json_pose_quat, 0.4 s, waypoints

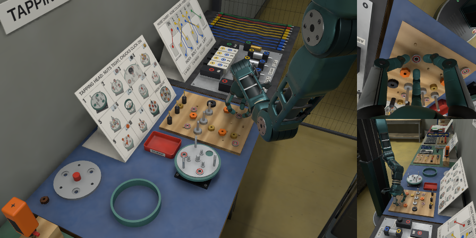R 380 -293 35, 0 0 -100, -23 97 0, 35, tips 0 -26 153, 22 13 153, -22 13 152. Base. Camera -31 573 846, 47 -56 -68, -77 -64 -1
{"arm": {"position": [0.380, -0.293, 0.035], "rotation": [0.001, 0.114, -0.993, 0.000], "gripper": 0.035, "thumb": [0.000, -0.026, 0.153], "index": [0.022, 0.013, 0.153], "middle": [-0.022, 0.013, 0.152]}, "base": [0.000, 0.000, 0.000]}

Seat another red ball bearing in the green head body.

{"arm": {"position": [0.380, -0.292, 0.017], "rotation": [0.001, 0.114, -0.993, 0.001], "gripper": 0.034, "thumb": [0.000, -0.025, 0.152], "index": [0.023, 0.012, 0.153], "middle": [-0.022, 0.012, 0.152]}, "base": [0.000, 0.000, 0.001]}
